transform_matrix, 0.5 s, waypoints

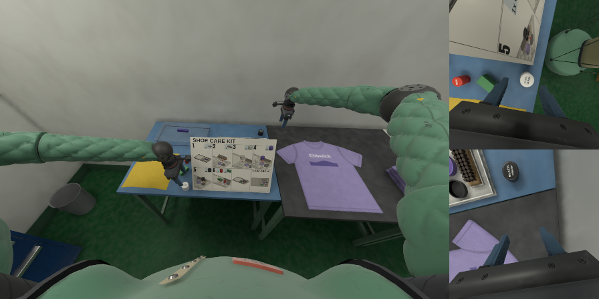R 970 -401 113, 0 0 -100, 100 -5 0, 63. L 548 218 93, -2 -20 -98, -99 10 0, 64. Base. Head 0 48. Camera 145 1 773, 66 0 -75, 0 -100 0
right matrix: 0.054 0.999 0.001 0.970 0.999 -0.054 0.003 -0.401 0.004 0.001 -1.000 0.113; gripper: 0.063
left matrix: -0.101 -0.995 -0.022 0.548 -0.974 0.103 -0.204 0.218 0.205 0.001 -0.979 0.093; gripper: 0.064
base: 0.000 0.000 0.000
head: -0.002 0.839

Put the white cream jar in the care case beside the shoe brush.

right matrix: 0.054 0.999 0.001 0.970 0.999 -0.054 0.003 -0.402 0.003 0.001 -1.000 0.113
left matrix: -0.054 -0.999 -0.007 0.539 -0.976 0.054 -0.209 0.215 0.209 -0.005 -0.978 0.074; gripper: 0.061
